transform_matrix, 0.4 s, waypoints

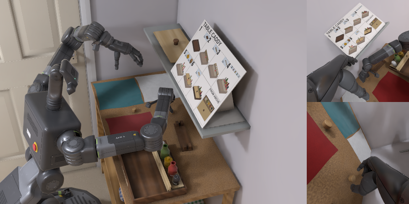R 684 -32 53, 39 -10 -92, 25 97 0, 30, tips 15 16 125, 15 77 126, 6 43 74, -10 41 66, -21 39 60. L 450 -9 393, 21 -16 -97, -77 58 -26, 96, tips 15 12 123, 21 -106 124, 4 -106 125, -13 -107 122, -28 -104 102. Base. Camera -270 -1378 1468, 41 65 -64, 86 -52 2
right matrix: -0.886 0.253 0.389 0.684 0.231 0.968 -0.103 -0.032 -0.402 -0.001 -0.915 0.053; gripper: 0.030; thumb: 0.015 0.016 0.125; index: 0.015 0.077 0.126; middle: 0.006 0.043 0.074; ring: -0.010 0.041 0.066; little: -0.021 0.039 0.060
left matrix: -0.601 -0.772 0.206 0.450 -0.799 0.580 -0.156 -0.009 0.001 -0.258 -0.966 0.393; gripper: 0.096; thumb: 0.015 0.012 0.123; index: 0.021 -0.106 0.124; middle: 0.004 -0.106 0.125; ring: -0.013 -0.107 0.122; little: -0.028 -0.104 0.102
base: 0.000 0.000 0.000

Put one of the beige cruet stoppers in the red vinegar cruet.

right matrix: -0.908 0.253 0.333 0.697 0.237 0.968 -0.087 -0.032 -0.344 0.000 -0.939 0.026; index: 0.015 0.078 0.125; middle: 0.006 0.044 0.074; ring: -0.010 0.041 0.065
left matrix: -0.601 -0.773 0.205 0.450 -0.799 0.580 -0.156 -0.009 0.001 -0.257 -0.966 0.393
